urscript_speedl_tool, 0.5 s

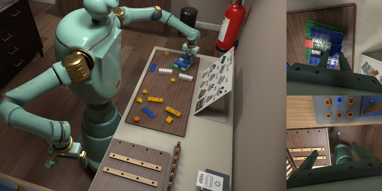R -273 865 457, 0 100 0, -99 0 11, 110. L 358 1022 1372, 1 100 2, 81 0 -58, 31. Base. Camera 1091, 2 72 70, 100 -2 0

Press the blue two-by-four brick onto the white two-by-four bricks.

speedl(in_tool([0.000, 0.000, 0.000, 0.00, 0.00, 0.00]), a=5) # right
rq_move(0) # right
speedl(in_tool([0.001, 0.000, -0.003, -0.01, 0.23, -0.01]), a=5) # left
rq_move(255) # left
set_base([0.000, 0.000, 0.000])
